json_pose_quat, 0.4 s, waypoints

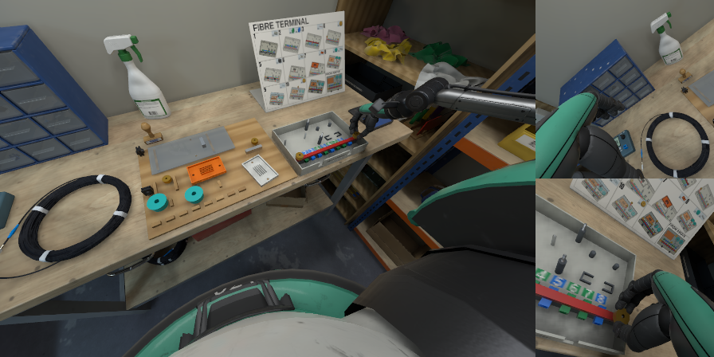R 457 -470 954, 0 1 -100, 100 -4 0, 15, tips 15 33 123, 24 62 124, 6 64 125, -10 42 57, -22 41 51. L 361 377 1302, 0 -1 -100, -99 -16 0, 96, tips 15 12 123, 21 -106 124, 4 -106 125, -13 -107 122, -28 -104 102. Base. Head -18 52. Camera 95 -23 1364, 54 -19 -82, -30 -95 2
{"right": {"position": [0.457, -0.470, 0.954], "rotation": [0.005, -0.721, -0.693, -0.004], "gripper": 0.015, "thumb": [0.015, 0.033, 0.123], "index": [0.024, 0.062, 0.124], "middle": [0.006, 0.064, 0.125], "ring": [-0.010, 0.042, 0.057], "little": [-0.022, 0.041, 0.051]}, "left": {"position": [0.361, 0.377, 1.302], "rotation": [0.002, 0.763, -0.647, 0.002], "gripper": 0.096, "thumb": [0.015, 0.012, 0.123], "index": [0.021, -0.106, 0.124], "middle": [0.004, -0.106, 0.125], "ring": [-0.013, -0.107, 0.122], "little": [-0.028, -0.104, 0.102]}, "base": [0.000, 0.000, 0.000], "head": [-0.307, 0.906]}

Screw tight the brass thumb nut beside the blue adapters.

{"right": {"position": [0.457, -0.468, 0.955], "rotation": [0.004, -0.789, -0.614, -0.005], "gripper": 0.000, "thumb": [0.019, 0.066, 0.107], "index": [0.021, 0.046, 0.119], "middle": [0.005, 0.047, 0.117], "ring": [-0.010, 0.043, 0.056], "little": [-0.021, 0.041, 0.051]}, "left": {"position": [0.361, 0.378, 1.301]}}
